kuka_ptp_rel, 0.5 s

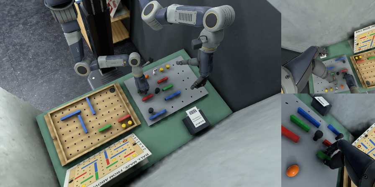R joints 3 33 -64 85 -4 -82 62, 481 38 43, 0 0 -100, 100 -2 0, 11, tips 15 32 125, 24 58 126, 6 59 125, -10 40 66, -21 39 59. L joints -16 107 45 26 -44 -105 14, 648 97 464, -30 -29 -91, -93 -13 34, 96, tips 15 12 123, 21 -106 124, 4 -106 125, -13 -107 122, -28 -104 102. Torso joints 620. Base. Camera 808 -269 1035, -29 26 -92, 50 86 8

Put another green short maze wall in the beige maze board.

R: PTP_REL {A1 -0.40, A2 1.27, A3 1.28, A4 1.65, A5 1.46, A6 -2.87, A7 -0.77}
R: GRIP(0.0)
R: SET_thumb({thumb_x 1.1, thumb_y 11.1, thumb_z -4.5})
R: SET_index({index_x -1.3, index_y -6.5, index_z -2.5})
R: SET_middle({middle_x 0.3, middle_y -6.2, middle_z -2.8})
R: SET_ring({ring_x 0.2, ring_y 0.1, ring_z -4.9})
R: SET_little({little_x 1.4, little_y 1.2, little_z -3.7})
L: PTP_REL {A1 -0.04, A2 -0.01, A3 -0.02, A4 0.09, A5 -0.01, A6 -0.04, A7 -0.02}
